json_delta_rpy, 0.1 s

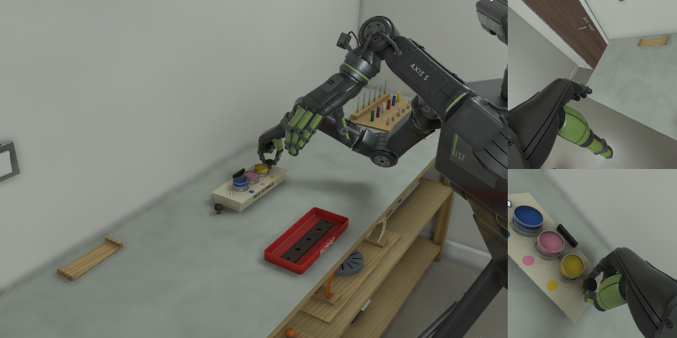R 377 -619 70, -1 -1 -100, 79 -61 0, 9, tips 15 30 124, 15 66 125, 7 43 68, -10 41 61, -21 40 55. L 533 45 451, 0 0 -100, -100 0 0, 96, tips 15 12 123, 21 -106 124, 4 -106 125, -13 -107 122, -28 -104 102. Base. Camera 965 908 885, -29 -84 -46, -95 33 0

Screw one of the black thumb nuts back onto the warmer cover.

{"right": {"rotation": {"roll": 0.1, "pitch": -0.2, "yaw": -11.6}, "grip": 0.00, "middle": {"middle_x": 0.0, "middle_y": 0.1, "middle_z": -1.8}, "ring": {"ring_x": 0.0, "ring_y": 0.5, "ring_z": -1.2}, "little": {"little_x": -0.1, "little_y": 0.6, "little_z": -1.1}}}
